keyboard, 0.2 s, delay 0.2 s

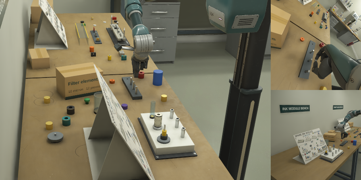R 32 717 1650, -1 100 0, -7 0 100, 1, tips 17 34 106, 19 57 107, 6 45 64, -10 41 57, -22 41 52. Base. Camera 803, 2 43 90, 100 -5 0

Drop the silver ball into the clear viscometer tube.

> d13 r9 s54 e10 x1
